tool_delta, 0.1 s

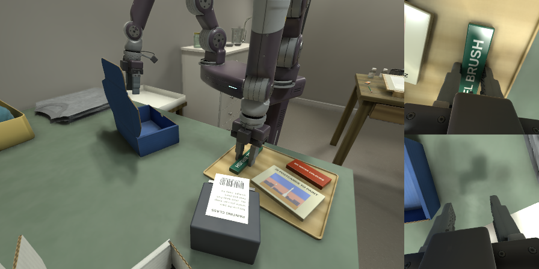R -293 261 800, -14 99 -10, -64 -1 77, 55. L 141 363 464, 0 100 0, -76 0 64, 33. Base. Camera 379, 1 52 86, 100 -2 0

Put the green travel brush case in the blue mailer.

R500500500 L500499500500500500497
